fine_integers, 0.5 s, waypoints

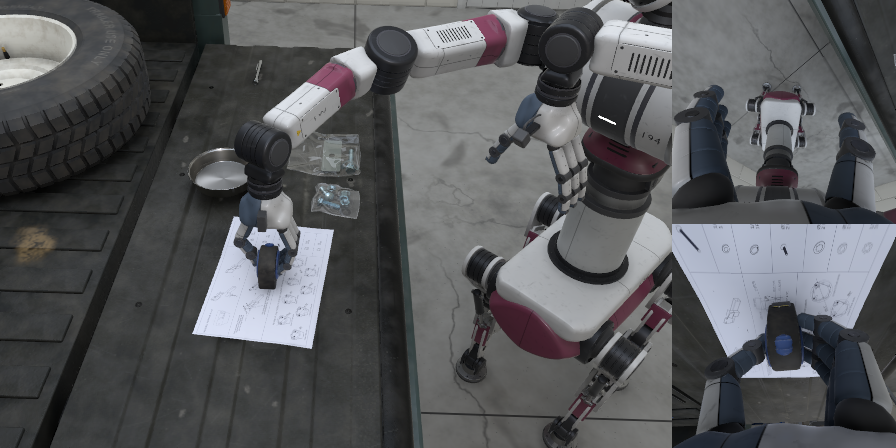R 795 -308 47, 10 10 -99, -69 72 0, 27, tips 0 -22 144, 23 22 146, 0 22 146, -23 23 146. L 491 4 263, 0 0 -100, 0 -100 0, 126, tips 0 76 145, 23 -74 147, 0 -74 147, -23 -74 147. Camera 1270 353 882, -51 -53 -68, -73 69 2
79520,-30797,4694,-11240,27887,831,2696,0,-2238,14432,2303,2211,14597,0,2228,14628,-2303,2257,14635,49051,415,26307,-31415,-10,4,12610,0,7572,14487,2303,-7405,14655,0,-7405,14655,-2303,-7405,14655

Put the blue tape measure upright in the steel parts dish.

79442,-30838,6441,-11242,27879,825,1223,0,-837,13876,2303,1448,14399,0,1377,14409,-2303,1407,14413,49010,428,26331,-31416,-10,-4,12610,0,7572,14487,2303,-7405,14655,0,-7405,14655,-2303,-7405,14655
